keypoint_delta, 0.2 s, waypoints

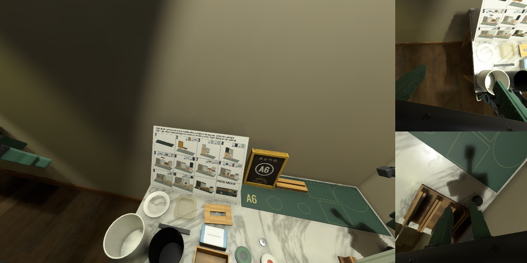R 574 455 160, 13 99 -2, 81 -9 59, 26. L -388 239 224, 19 91 37, 89 -1 -45, 110. Base. Camera 632, 0 62 79, 100 0 0

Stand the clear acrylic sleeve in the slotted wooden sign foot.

R522486457505500507516495486 L500500500 B500500500
